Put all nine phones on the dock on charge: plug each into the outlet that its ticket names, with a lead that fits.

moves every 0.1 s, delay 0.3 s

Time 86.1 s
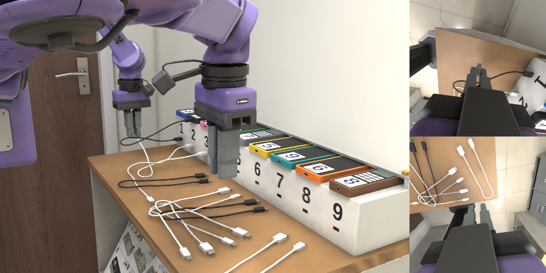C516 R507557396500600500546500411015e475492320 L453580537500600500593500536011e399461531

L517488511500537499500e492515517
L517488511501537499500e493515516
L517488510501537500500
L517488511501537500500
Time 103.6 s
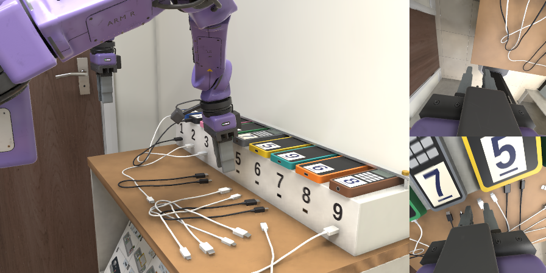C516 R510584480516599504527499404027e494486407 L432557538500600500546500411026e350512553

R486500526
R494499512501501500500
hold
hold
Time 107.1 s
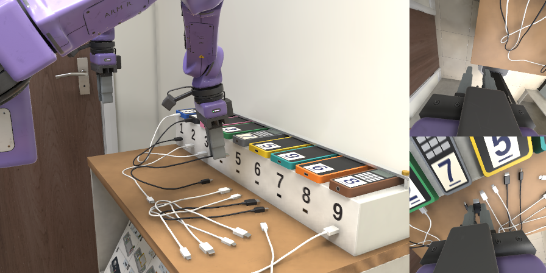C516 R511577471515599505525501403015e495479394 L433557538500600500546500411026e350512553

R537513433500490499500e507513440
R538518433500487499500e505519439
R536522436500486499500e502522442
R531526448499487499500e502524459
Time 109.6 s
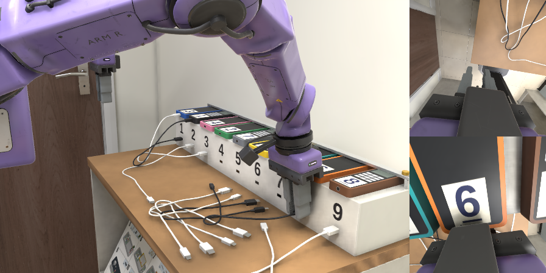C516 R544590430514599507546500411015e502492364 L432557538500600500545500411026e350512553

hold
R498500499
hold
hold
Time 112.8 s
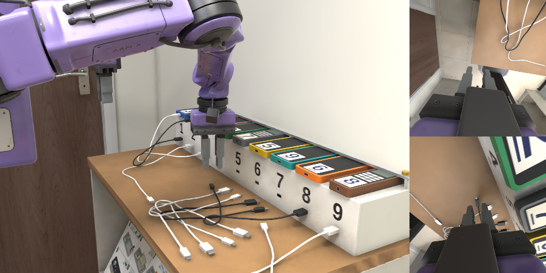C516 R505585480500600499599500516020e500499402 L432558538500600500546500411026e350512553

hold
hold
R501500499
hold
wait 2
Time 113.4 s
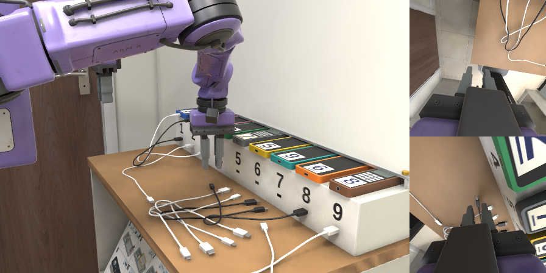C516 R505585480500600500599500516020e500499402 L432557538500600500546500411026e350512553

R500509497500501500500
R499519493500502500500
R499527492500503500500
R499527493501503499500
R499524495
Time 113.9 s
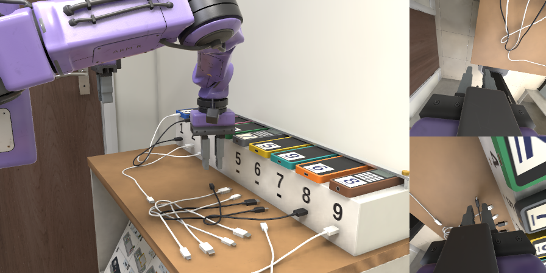C516 R505586479500600500599500516020e500500402 L432557538500600500546500411026e350512553

R499518497
R499511499500500500500e501508500
hold
hold
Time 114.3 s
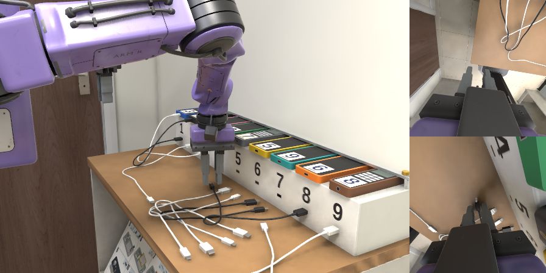C516 R505595477500600500599500513020e500503402 L432557538500600500546500411026e350512553

R500500500500500500480
hold
hold
hold
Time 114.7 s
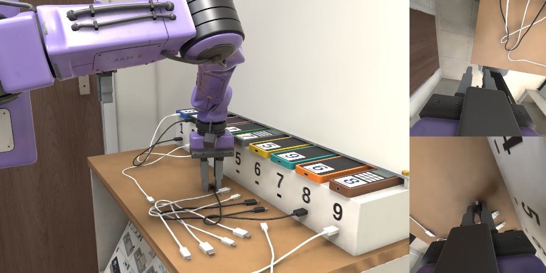C516 R505597477500600500599500513020e501504402 L432557538500600500546500411026e350512553

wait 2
R500486499
R501472499
R502458498500501500500e500478489
R504453493500504500500
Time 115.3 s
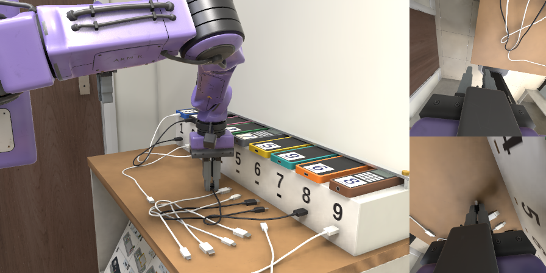C516 R504596477500600500599500513009e501503402 L432557538500600500546500411026e350512553

R512458478500511500500
R522468461500519500500
R531480447500526501500e504480451
R535488439500530501500e503486447
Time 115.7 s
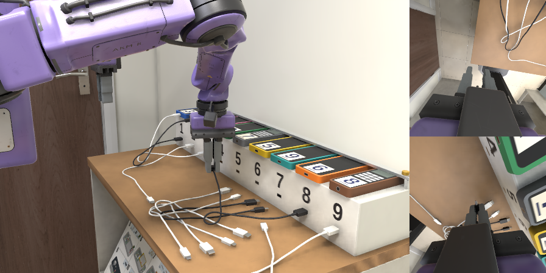C516 R506582474501600501600499508009e501495396 L432558538500600500546500411026e350512553

R537492436500532501500e501490446
R537493435499533500500e498492447
R537494435499533500500e495494448
R537494435499533500500e493497450
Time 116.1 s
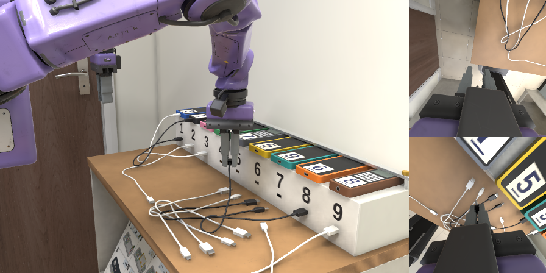C516 R517576456501600501597500476009e502489379 L433557538500600500546500411026e350512553

R538494435500533500500
R538494435500533500500
R537494436500532500500
R535495439500530500500e488503464
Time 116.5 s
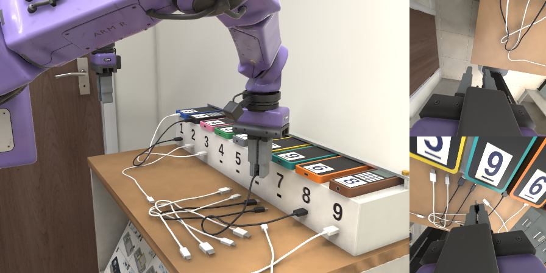C516 R530574434501600501581500441009e500487362 L432557538500600500546500411026e350512553

R532495450500526500500e492505474
R530497463499520500500
R525498480499513500500
R520499494
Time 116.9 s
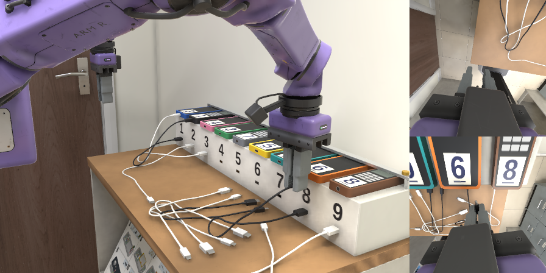C516 R542572414501600502556501417009e496488349 L432557538500600500546500411026e350512553

R512500502
R506500503
hold
hold
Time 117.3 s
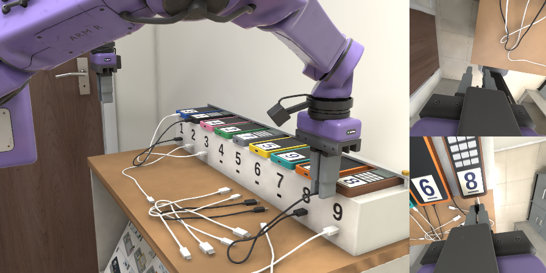C516 R550571410501600501546500411009e497488350 L433557538500600500546500411026e350512553

hold
hold
R501500501
R502499501
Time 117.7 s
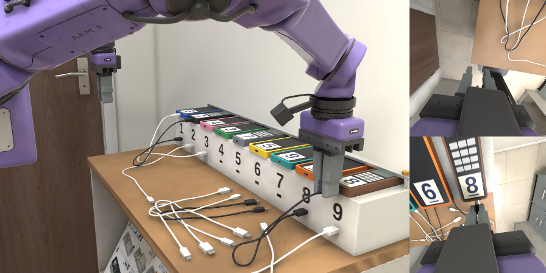C516 R550571410501600501546500411009e497488350 L432557538500600500546500411026e350512553

R505499503
R507500504
R510500505
R511499505
R512499506
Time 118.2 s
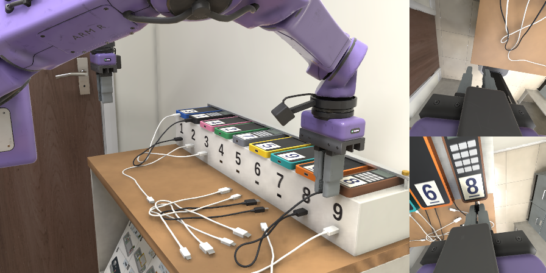C516 R551571411501600501546500411009e498488352 L432557538500600500546500411026e350512553

R512500506
R510499505
R509499504
R504499501
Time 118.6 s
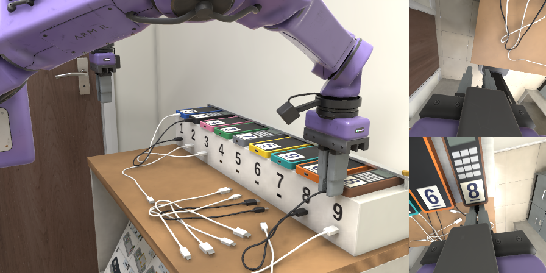C516 R553571411500600500546500411009e499489355 L432557538500600500545500411026e350512553

R500499499
R499499499
hold
hold
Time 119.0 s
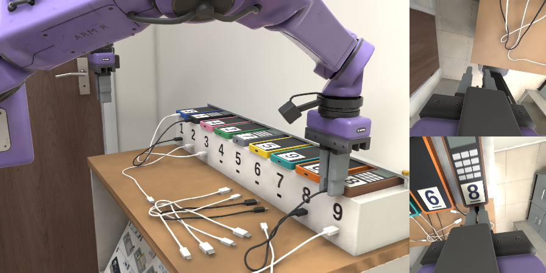C516 R553571411500600500546500411009e499488354 L432557538500600500545500411026e350512553

hold
R499499499500500500515 L500500500
R499499499500500500512
hold
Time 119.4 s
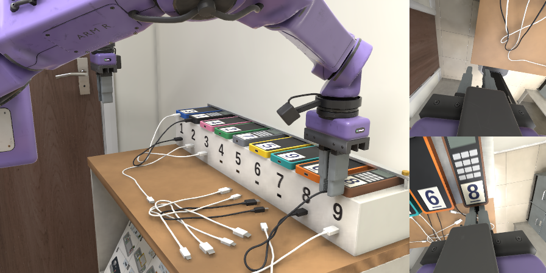C516 R553572411501600501546500411009e498488353 L432557538500600500546500411026e350512553

hold
R499498499 L502500498
R493489497e495498491 L512504490500499500500e511466502
R483479494e490493482 L524508480501498499500e527444501
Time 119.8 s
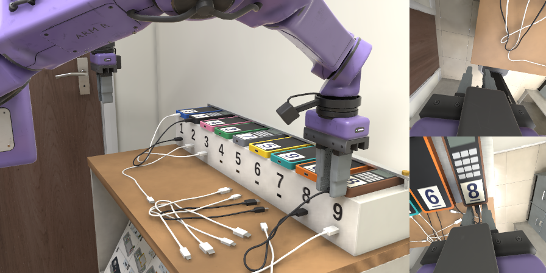C516 R553571411501600501546500411021e498488353 L432557538500600500546500411026e350511553

R465476487500500500503e481492467 L539513468502497498500e549431500
R448479480e474494456 L550515459502497497500e568434496
R435484475e468501448 L557518453501497496500e580446490
R430486474e465509446 L560519450501498496500e585460485
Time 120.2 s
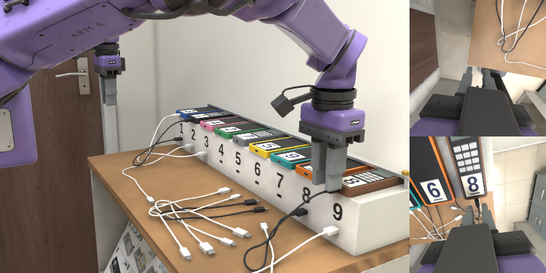C516 R547566409502600501546500411024e495486347 L439560533500600501548501412026e358495553

R430488474499500502500e465522448 L561520449500497495500e585473479
R432488476499499503503e468539451 L561520449500497495500e582484474
R443491480e474548461 L561520449500497495500e578493469
R456493485e481547472 L560520449501497495500e574500465
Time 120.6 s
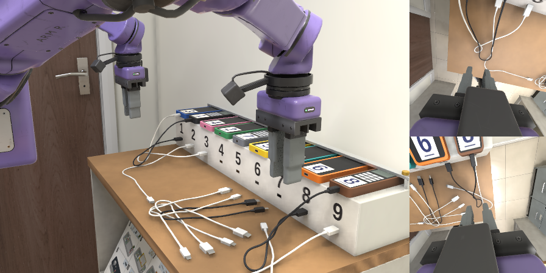C516 R526560400502600501546500411024e483489329 L458566518502600504551502414026e387479549

R474496491499500501500 L561520449501497496500e570506461
R487498495 L561520450501496496500e565512458
L561520450501496496500e560517454
L559520450501496495500e554521452
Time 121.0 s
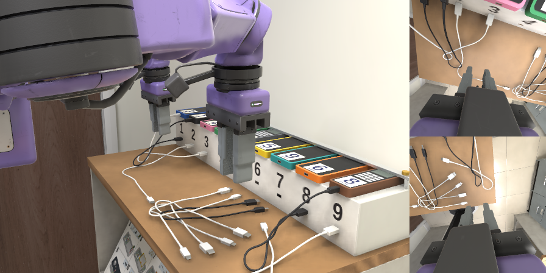C516 R509558395501600501546500411027e476504317 L479573501506600506554502416026e413477537

L557519452501497495500e548524452
L553517456501497496500e540526454
L546514462501498496500e533526458
L537512469501498497500e524523464
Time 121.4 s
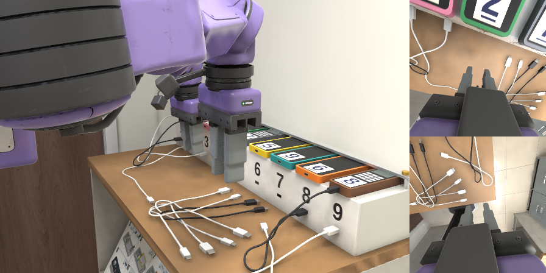C516 R508557394500600500546500411027e476505317 L499580485509599508558501418026e433484522

L524507480
L512503490
hold
L501500500
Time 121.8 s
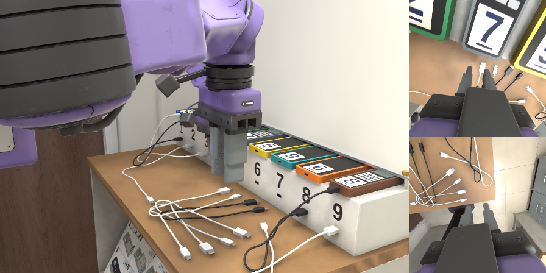C516 R508558394500600500546500411027e476505317 L513584474511599510560501420026e443492509

hold
hold
L497510498500501500500
L494520496500503500500
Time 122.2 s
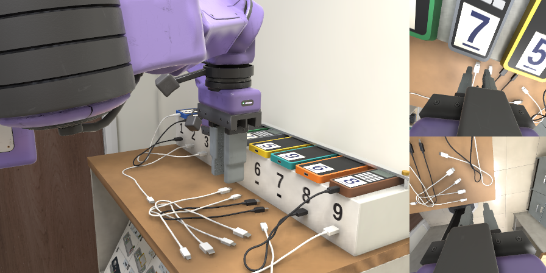C516 R508557394500600500546500411027e476505317 L514584473512599509560500420026e443493508

L492527495500504500500
L493527496
L495524497500502499500e503512500
L497519498
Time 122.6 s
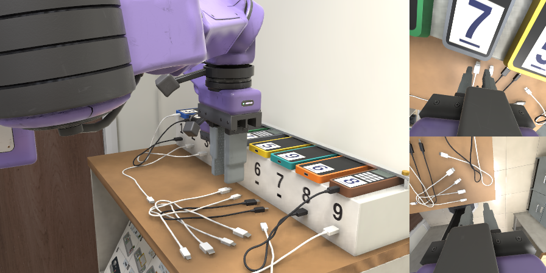C516 R508558394500600500546500411027e476505317 L512589472512599509558500418026e444494507

L499512499
hold
L500501500
L500500500500500500474
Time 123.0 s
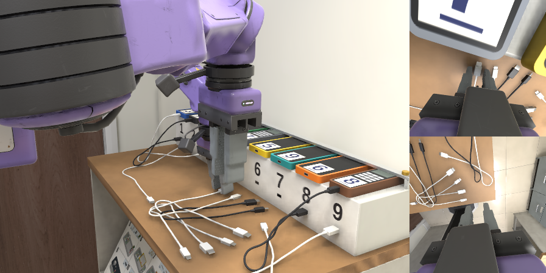C516 R508558394500600500546500411027e476505317 L511597471513599509556500417026e445498507

hold
hold
hold
hold
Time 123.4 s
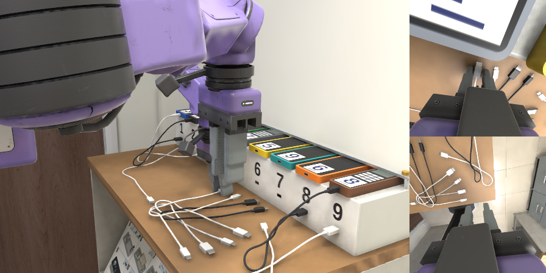C516 R508558394500600500546500411027e476505317 L511597471513599509556500417015e445498507

hold
L499486502
L497473506500501500500
L491467523500503500500e485476524
L484473540500505500500e477478538
L478483556500507499500e471483548
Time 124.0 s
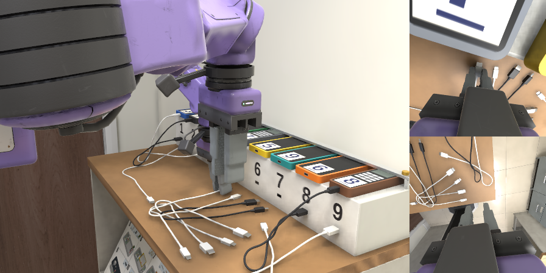C516 R508558394500600500546500411027e476505317 L511593472514599509556500417015e444496508

L477492562500508499500e469489548
L483504554501507500500e475498538
L492512540501505500500
L503514524
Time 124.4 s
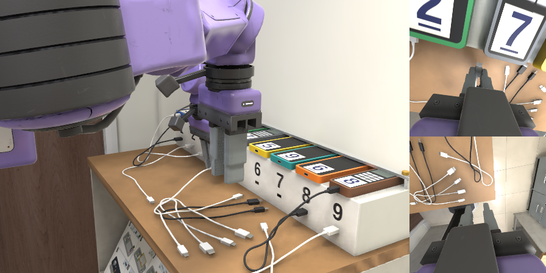C516 R508558394500600500546500411027e476505317 L505586487516598508550499413015e435489522

L510510515
L509505508
hold
hold
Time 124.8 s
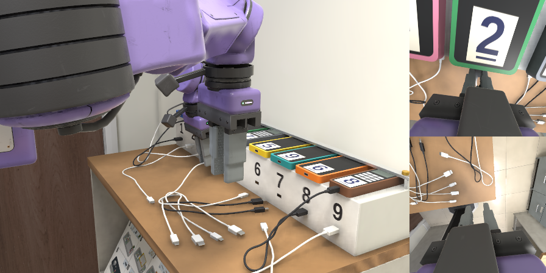C516 R508558394500600500546500411027e476505317 L504590498516598508546500411015e432492528

hold
hold
hold
L501500500
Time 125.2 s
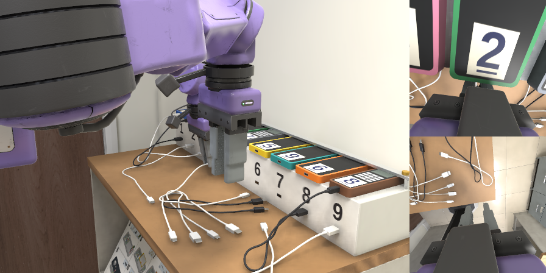C516 R508557394500600500546500411027e476505317 L505590499516598508546500411015e432492528

L503500501
L505500503
L507500504
L509500505
L511500505500500500500
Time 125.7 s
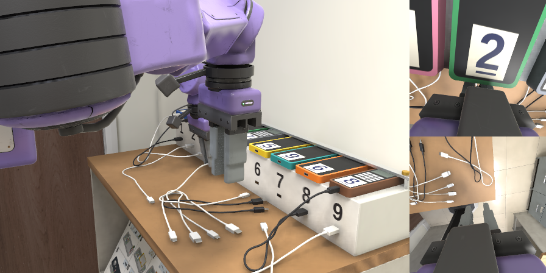C516 R508558394500600500546500411027e476505317 L506590500516598508546500411015e433493527

L512500506
L512500506
L510500505
L508500504
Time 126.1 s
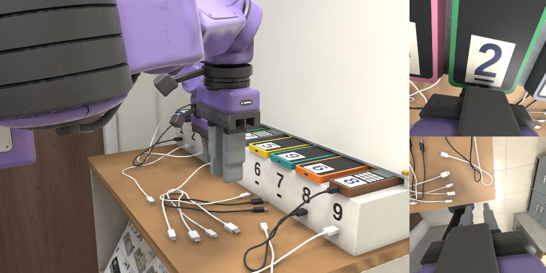C516 R508557394500600500546500411027e476505317 L508590501515599508546500411015e434494527

L504500502
L500501500e496497504
L498500500
hold
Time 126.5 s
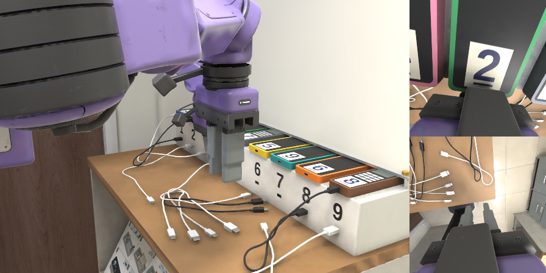C516 R508557394500600500546500411027e476505317 L508590501514599507546500411015e434495526

L499500499
hold
hold
L499500499500500500515
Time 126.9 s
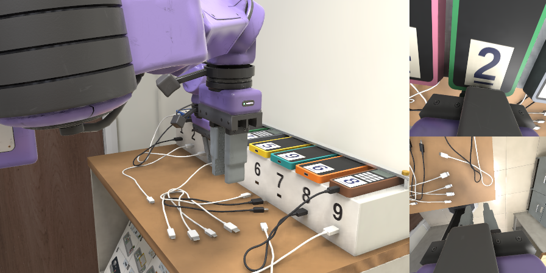C516 R508558394500600500546500411027e476505317 L508590501516598508546500411015e433494527

L499500499500500501512
hold
hold
L497493499500501500500
L492482496500502500500
